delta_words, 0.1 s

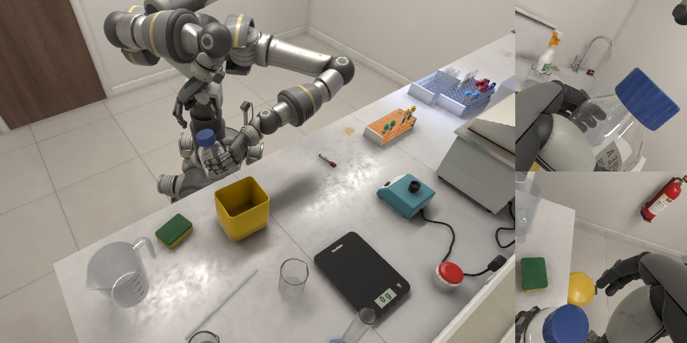R -141 521 657, 21 97 -7, -97 20 -11, 64, tips 13 1 104, 20 78 105, 5 78 105, -9 34 56, -18 33 50. L -124 635 646, -96 26 -11, -9 9 99, 57, tips 11 -5 104, 18 -75 105, 3 -75 105, -10 -77 102, -23 -81 89. Camera 857, 1 74 68, 100 -2 0

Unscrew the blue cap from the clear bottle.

R right 2 down 7 near 1 close 1t500500500i500500500m500500500r500500500l500500500 L right 1 down 1 tipaway 0 close 15t501454487i499527496m500514497r500507500l501502501
